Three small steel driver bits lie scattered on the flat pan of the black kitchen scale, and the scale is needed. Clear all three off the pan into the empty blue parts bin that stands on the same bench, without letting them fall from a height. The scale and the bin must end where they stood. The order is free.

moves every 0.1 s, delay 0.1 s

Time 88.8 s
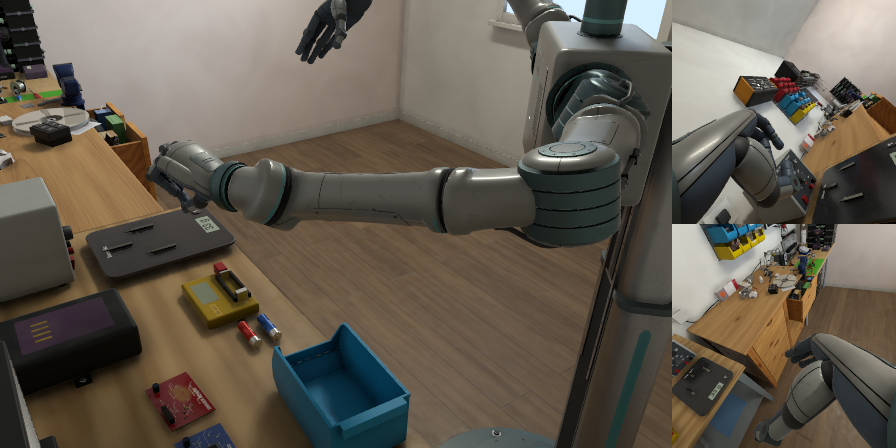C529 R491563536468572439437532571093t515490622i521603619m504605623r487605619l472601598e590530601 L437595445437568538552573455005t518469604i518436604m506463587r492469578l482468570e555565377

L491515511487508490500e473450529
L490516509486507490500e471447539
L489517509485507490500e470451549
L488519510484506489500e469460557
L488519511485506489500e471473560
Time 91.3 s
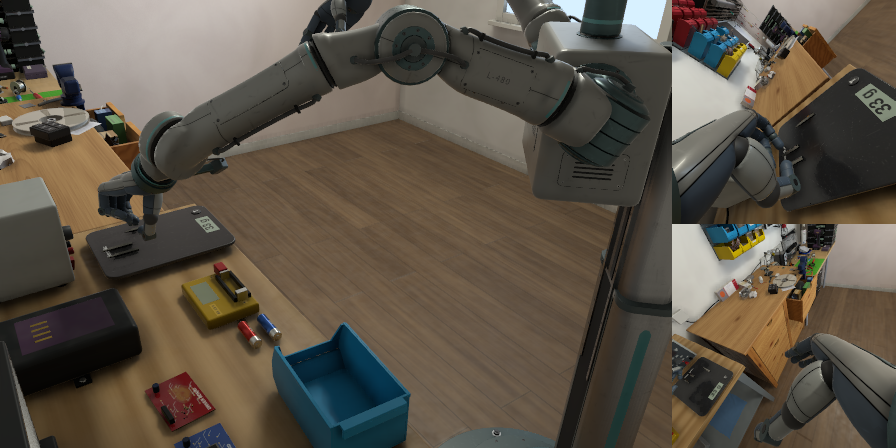C529 R491563536468572439437532571093t515490622i521603619m504605623r487605619l472601598e590530601 L416619455478597495573513433005t518469604i518436604m506463587r492469578l482468570e522543441

L487500498501488501500
L489500497500491501500
L492500498500494501500
L495499499
hold
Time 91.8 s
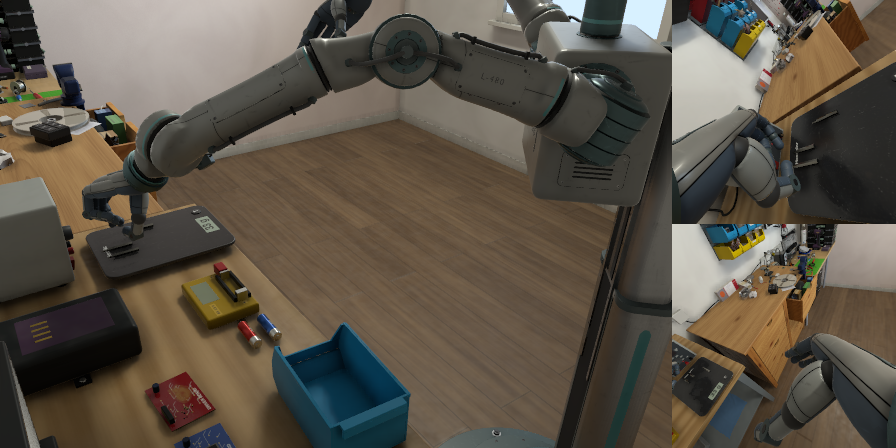C529 R491563536468572439437532571093t515490622i521603619m504605623r487605619l472601598e590530601 L410618454477597492583515446005t518469604i518436604m506463587r492469578l482468570e521546446

hold
hold
L500506500500500497500
L500512500501500493500
L500516501502499491500
L500516501502499490500
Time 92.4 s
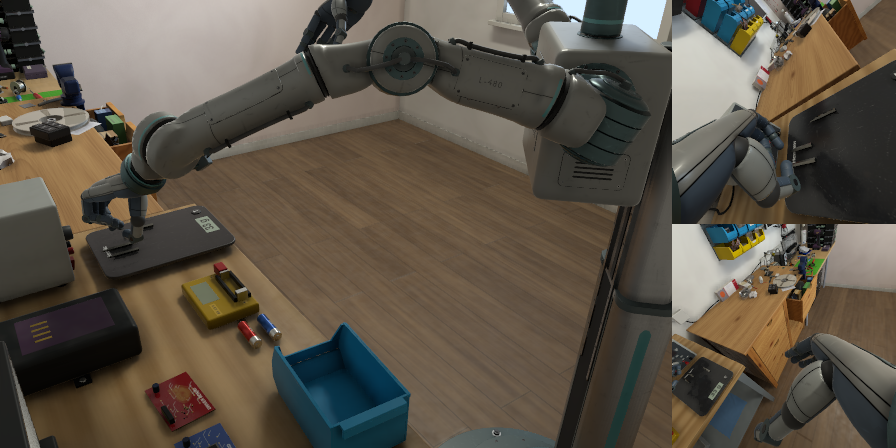C529 R491563536468572439437532571093t515490622i521603619m504605623r487605619l472601598e590530601 L411621454482598493584511446005t518469604i518436604m506463587r492469578l482468570e519550447

L500516501501499492500
L500516500501500494500
L500514500
L500511499
L500505499
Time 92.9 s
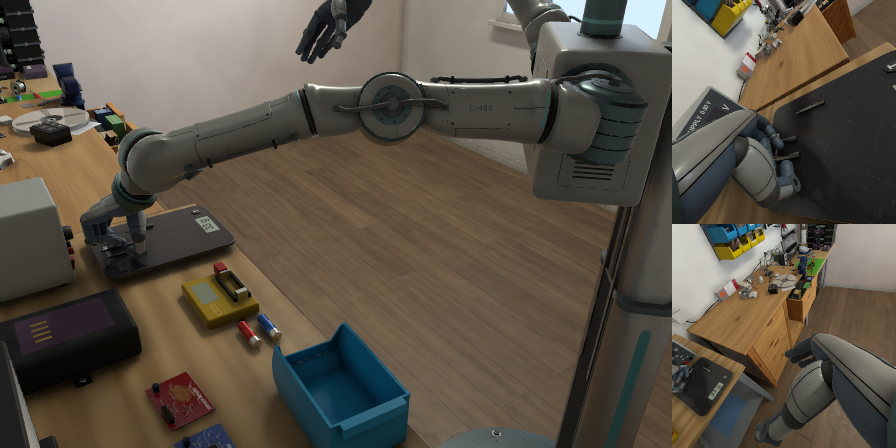C529 R491563536468572439437532571093t515490622i521603619m504605623r487605619l472601598e590530601 L411629454495600495585501447005t518469604i518436604m506463587r492469578l482468570e517566445

hold
Li500500501
hold
Lt500495500i500504501
Li500504500
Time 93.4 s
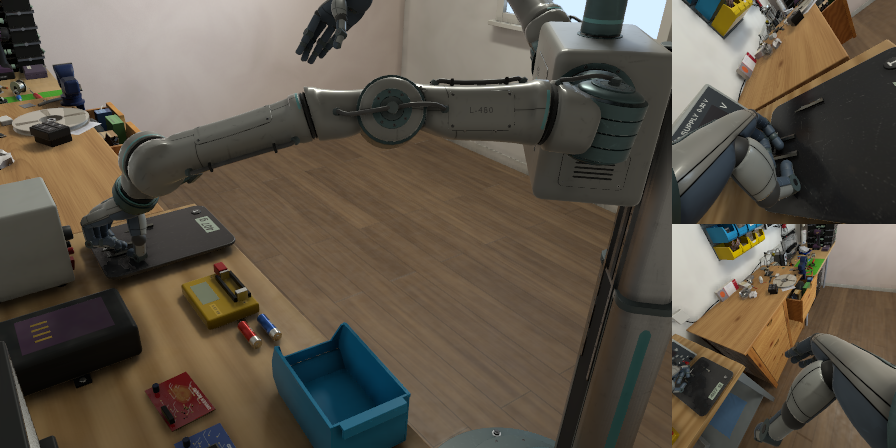C529 R491563536468572439437532571093t515490622i521603619m504605623r487605619l472601598e590530601 L411630454494600495585502447005t517469604i518436604m506463587r492469578l482468570e517567444

Li501504500
Li501505499
Lt500498500
Lt500498500i500504499
Lt500497500i500504499
